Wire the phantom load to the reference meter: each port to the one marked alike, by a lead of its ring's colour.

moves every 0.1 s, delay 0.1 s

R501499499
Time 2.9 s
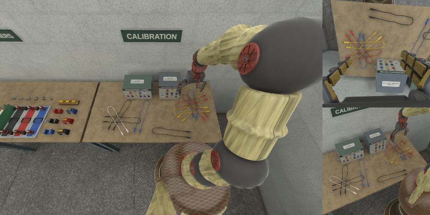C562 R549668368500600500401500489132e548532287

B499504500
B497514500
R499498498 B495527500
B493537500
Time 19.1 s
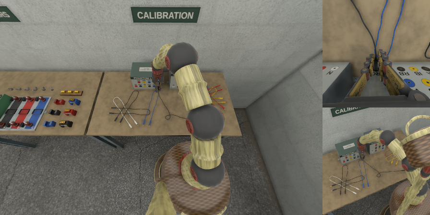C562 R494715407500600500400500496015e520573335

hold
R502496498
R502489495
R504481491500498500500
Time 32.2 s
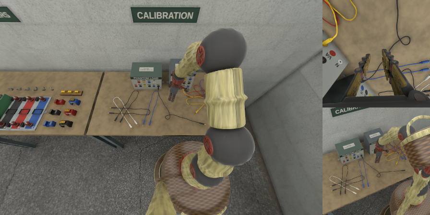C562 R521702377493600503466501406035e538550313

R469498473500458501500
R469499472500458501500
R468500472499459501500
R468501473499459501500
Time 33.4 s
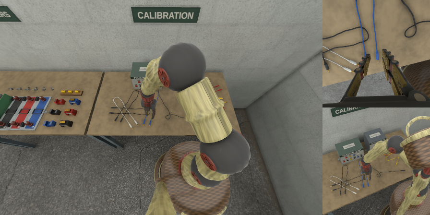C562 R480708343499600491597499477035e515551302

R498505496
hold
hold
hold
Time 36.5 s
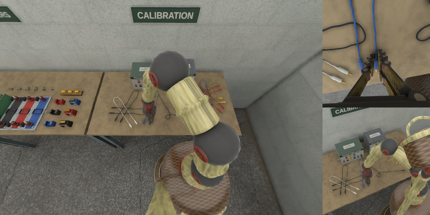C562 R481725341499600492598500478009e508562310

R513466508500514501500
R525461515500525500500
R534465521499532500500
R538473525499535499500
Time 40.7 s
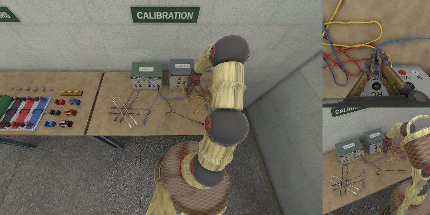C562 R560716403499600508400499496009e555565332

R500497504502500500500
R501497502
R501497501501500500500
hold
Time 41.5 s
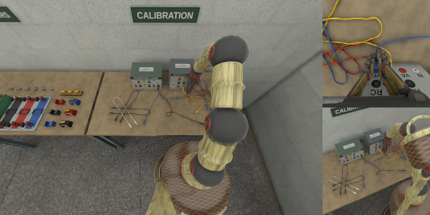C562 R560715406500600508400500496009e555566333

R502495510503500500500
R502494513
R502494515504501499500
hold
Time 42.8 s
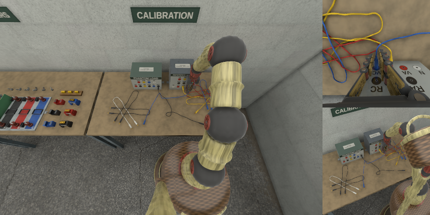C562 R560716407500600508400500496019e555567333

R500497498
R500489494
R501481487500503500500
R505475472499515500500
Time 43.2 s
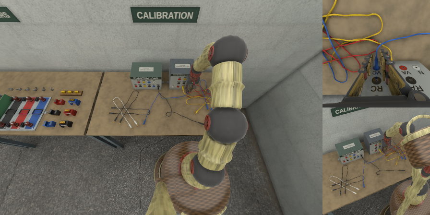C562 R560713406500600508400500497021e555563330

R509475457499527501513
R511481451499535501500
R513488451498539501500
R513493453497540501500
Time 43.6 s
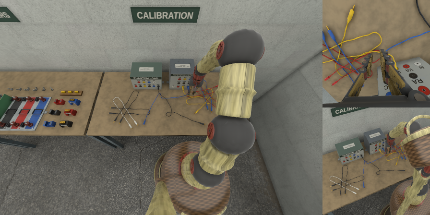C562 R563705391502600508405499530021e556554321

R513496455497541501500
R513497455498542501500
R513498455498542502500
R513500454498541502500
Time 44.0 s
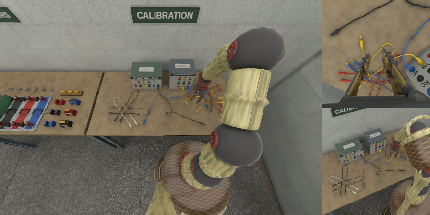C562 R569703372503600504439499579034e557548311

R513502454499541502500
R514504453499540501500
R514506453499538501500
R513509455499533501500
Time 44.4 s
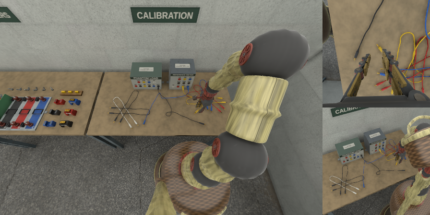C562 R575705353501600501495499600034e561544302

R511511461500526501500
R507512474500516501500
R504510486500507500500
R501506495
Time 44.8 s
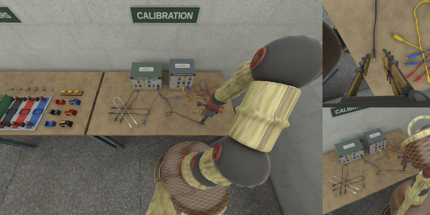C562 R580710337499600501534499594034e566545299

hold
hold
R500498498
hold
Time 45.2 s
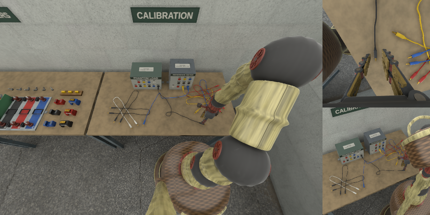C562 R580711336500600501535500594034e566546299

hold
R498511499500500500488
R497524498
R497530497
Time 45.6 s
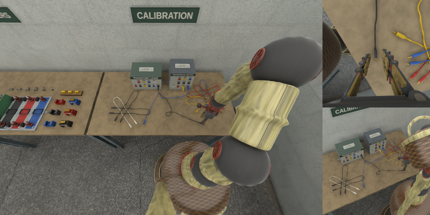C562 R580713337500600501535499594034e566547301

R498526498
R499519499500500500500
R500512498
R500505499
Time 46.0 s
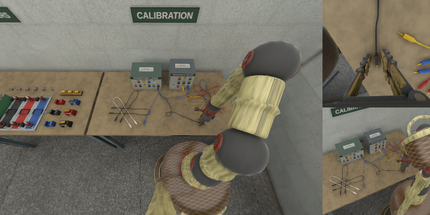C562 R579725336500600499535501594023e570556310

hold
R500501499500500500490
R500501499500500500490
R500501499500500500480
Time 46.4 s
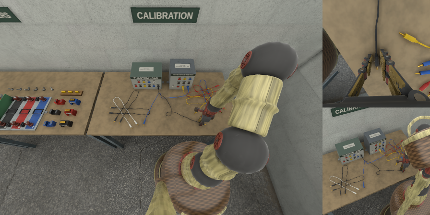C562 R579726336500600500535500594017e570556311

hold
hold
hold
hold
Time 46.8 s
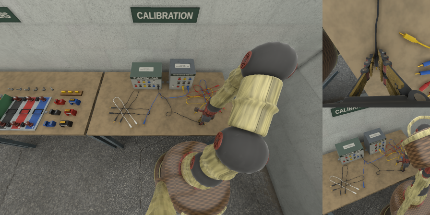C562 R579726336500600500535500594011e570556311

hold
hold
hold
R499490498500499500500
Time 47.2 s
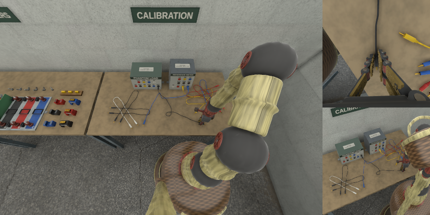C562 R579726336500600500535500594010e570556311

R499479500500497500500
R497465509500488500500
R494458517500478500500
R491460527500471500500
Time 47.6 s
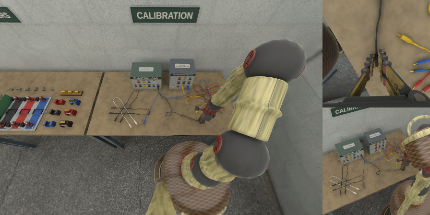C562 R578718337500600500527500596010e567550305

R489466534500467500500
R489473539499465500500
R489479541500465501500
R488484540500464501500
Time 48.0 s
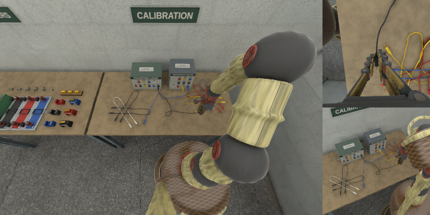C562 R574703354501600500474501597010e560544303

R488486539501464500500
R488489540501464500500
R488491541500464501500
R488494542500465501500
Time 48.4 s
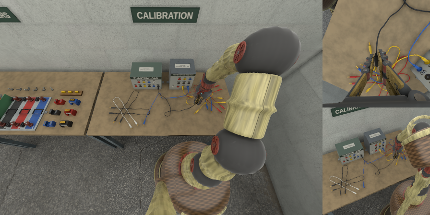C562 R569698368500600500433501575010e558545307

R488497543501465500500
R488500545501466500500
R488503545501468500500
R490508541501473500500
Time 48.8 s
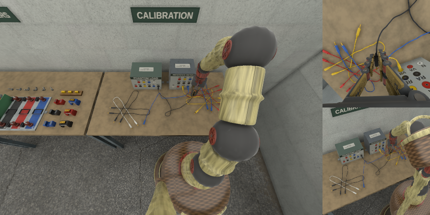C562 R563698390500600499403500526010e555553320

R493511534501479500500
R496511522501487501500
R498508512501494501500
R500504504
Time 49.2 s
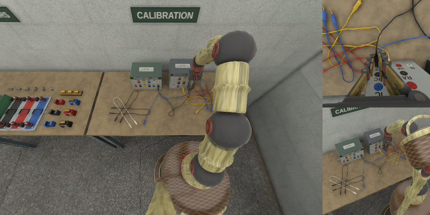C562 R560703402500600499400500499010e555561328

Re499501508
hold
hold
hold
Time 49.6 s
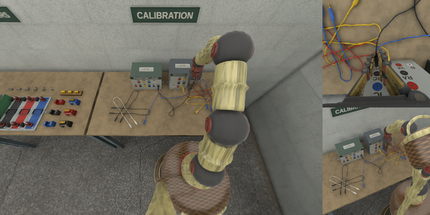C562 R560704404500600500400500499010e555560329

R499499503
R499498508
R500498509
R500499508501500500500
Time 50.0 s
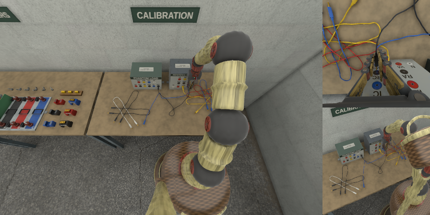C562 R560703406500600499400500499010e554562331

R500498506
R500497505502500499500
R501497504
R501497502501500500500
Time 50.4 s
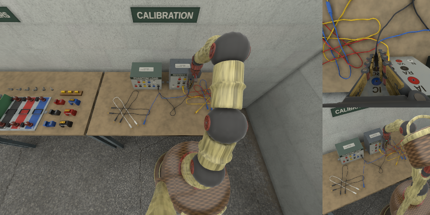C562 R560704408500600500400500499010e554563331

hold
hold
R500497503
R500497506502500500500
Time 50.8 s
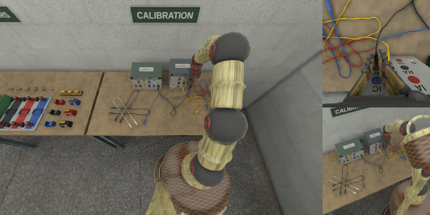C562 R560704409500600500400500498010e554563332

R500496508
R501495510503500500500
R501495512
R501495512
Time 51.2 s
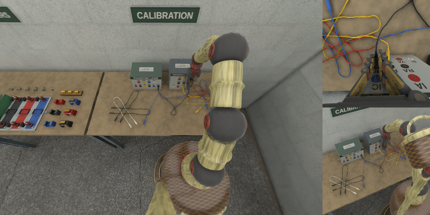C562 R560704411500600501400500498010e554564333

hold
R500495511504500500500
hold
hold
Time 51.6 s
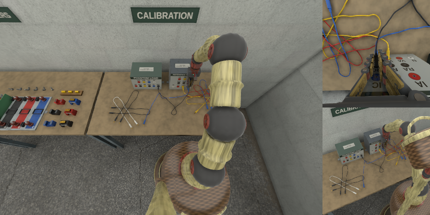C562 R560704413500600500400500498010e554565335

R500497504502500500500
R500498499500500500511
R500498498
hold
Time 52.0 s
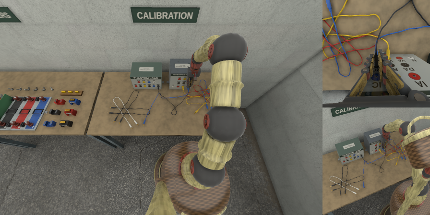C562 R560704412500600499400500498010e554564334

hold
hold
hold
R501496498
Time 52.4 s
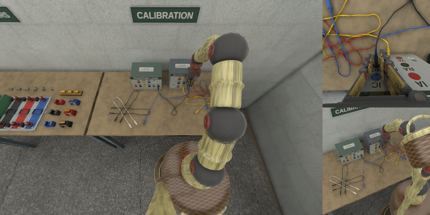C562 R560704411500600500400500498022e554564333

R501489494
R502482490500503500500
R509480483500517500500
R516483478500531500500
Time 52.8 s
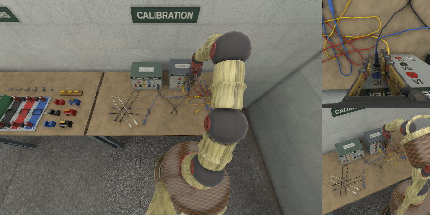C562 R561699408500600500400500503022e555559328

R521489477500539500500
R523495479499541500513
R522499481499542501500
R521500482500542500500
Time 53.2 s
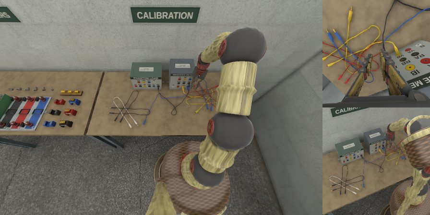C562 R568695401500600501413500550022e558555324

R520500483500542500500
R519501483500542500500
R518502485500542500500
R518503485499542500500
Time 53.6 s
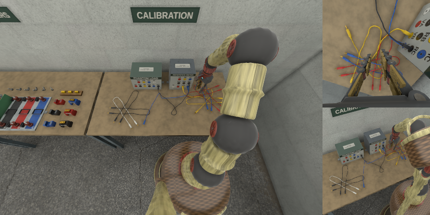C562 R577696394500600501459499591029e562553320

R518503485499542500500
R518503485500542500500
R518503485500542499500
R518504485500542499500
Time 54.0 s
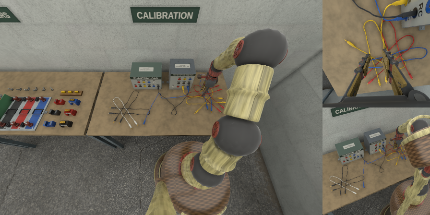C562 R585699388499600500521500598034e566553318

R518505485500542500500
R518505485500542500500
R519506485500542500500
R519507484500542499500
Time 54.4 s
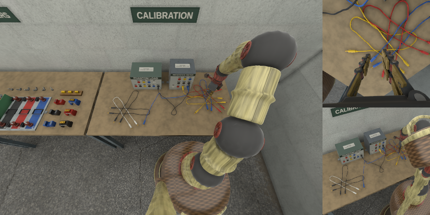C562 R593701382499600500574500567034e570553316

R521509483500542499500
R521510483500541500500
R520511484500536500500
R518512486500530499500
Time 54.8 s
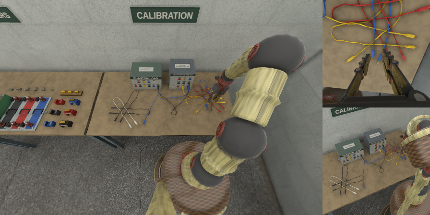C562 R602705376499600500599501511035e576555315

R512511490500519499500
R506509494500508500500
R502504498500502499500
R500501498
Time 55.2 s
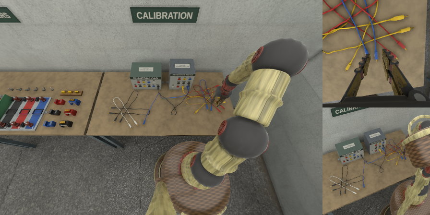C562 R608711372499600500598501481035e580558316

R498499498500500500500
hold
hold
R498511498500499500487
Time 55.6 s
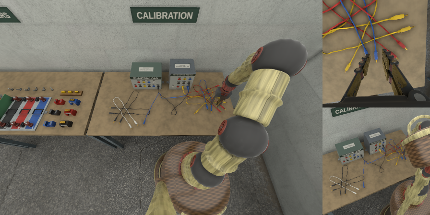C562 R608712371500600500598500481035e580558316

R496524496500498500500
R496530496500498500500
R498525499
R499518499
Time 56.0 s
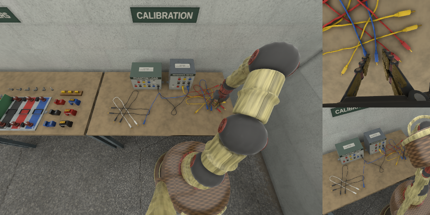C562 R607720371499600499598501483034e582563320

R499511498
R499504498
R499501498500499499490
R499501499500500500490
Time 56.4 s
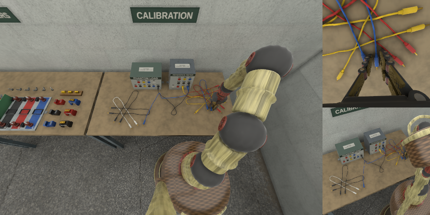C562 R607726371500600500599500483021e583567323

R499501499500500500481
hold
hold
hold
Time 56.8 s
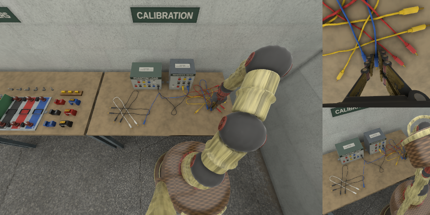C562 R607726371500600500599500483011e583567323

hold
hold
R500490498500498500500
R499480499500494500500
R496468501500482500500
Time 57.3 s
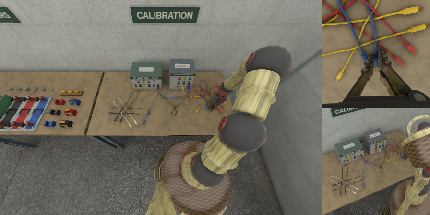C562 R607725370500600500599500484010e583566322

R491463503499469500500
R487463505499462500500
R485467507499460500500
R484472508499459499500
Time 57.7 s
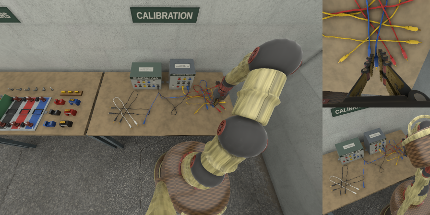C562 R604711372500600499597500524010e578557317

R483476509499458499500
R481478509499458500500
R481480510499459500500
R480482510499459499500
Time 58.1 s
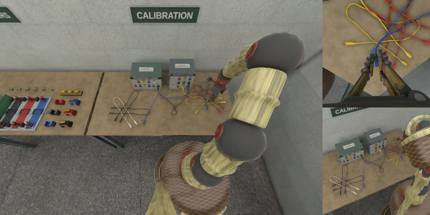C562 R596700377502600499560500580010e570551313

R480483511499458499500
R479484511500458500500
R479486512500458500500
R479487512500458499500
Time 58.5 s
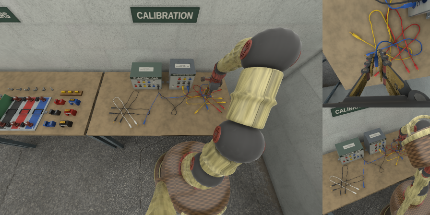C562 R588694382504600500502500600010e564548312

R478488512500459499500
R478489513500459499500
R477490514501458500500
R476491515501458500500
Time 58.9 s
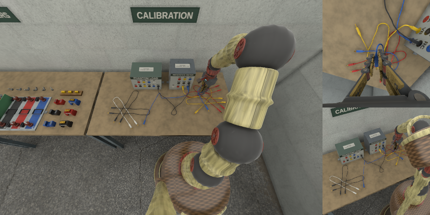C562 R580690387505600502450501587010e561547312

R475493516501459500500
R474495518501459500500
R474498520501460500500
R476502520501464500500
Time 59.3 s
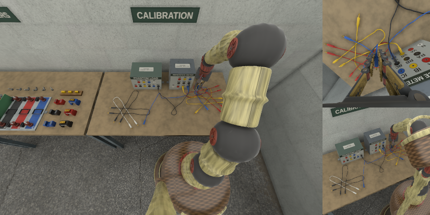C562 R569687394503600506409500542010e557547313

R480507519501471500500
R488509514501482500500
R495508509501491500500
R498504503
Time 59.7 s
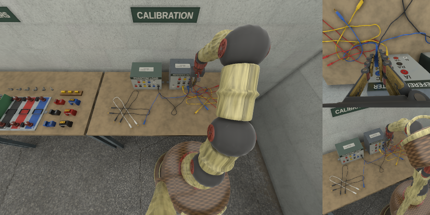C562 R561691402501600507400501499010e554552319

hold
R500498498
hold
R500498500
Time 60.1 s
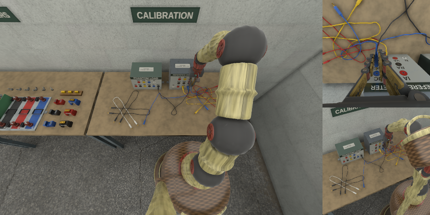C562 R560692403500600508400500498010e554552320

R500498504
R500498507499499501500
R500499508
R501499508
